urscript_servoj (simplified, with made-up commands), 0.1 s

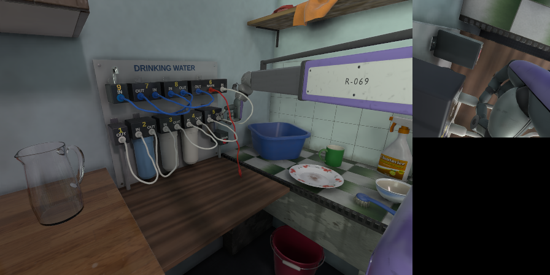R joints 26 89 307 28 -87 84, 834 -236 249, 37 82 -42, -10 -42 -90, 0, tips 18 40 103, 19 55 104, 7 33 70, -8 28 64, -17 31 56. Torso joints 708. Base. Camera 128 370 462, 77 -56 -31, -60 -80 -3
servoj([0.4590, 1.5521, 0.307, 0.4896, -1.5169, 1.4635])
rq_move(255)
set_thumb([0.018, 0.040, 0.103])
set_index([0.019, 0.055, 0.104])
set_middle([0.007, 0.033, 0.070])
set_ring([-0.008, 0.028, 0.064])
set_little([-0.017, 0.031, 0.056])
set_torso([0.708])
set_base([0.000, 0.000, 0.0000])

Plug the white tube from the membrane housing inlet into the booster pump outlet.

servoj([0.4614, 1.5531, 0.305, 0.4894, -1.5194, 1.4617])
set_thumb([0.021, 0.062, 0.085])
set_index([0.025, 0.033, 0.083])
set_ring([-0.008, 0.028, 0.063])
set_little([-0.017, 0.031, 0.057])
set_base([0.000, 0.000, 0.0003])
